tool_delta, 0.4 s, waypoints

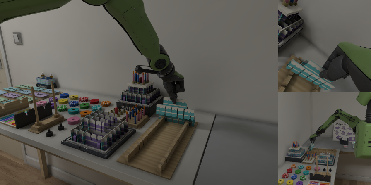R 140 252 723, 21 98 1, 52 -13 85, 0, tips 15 42 125, 16 55 126, 7 44 67, -10 41 59. Base. Camera 367, 0 29 96, 100 0 0

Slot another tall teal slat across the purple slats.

R492506453501500500500t501507498i501493498m500500500r500500500
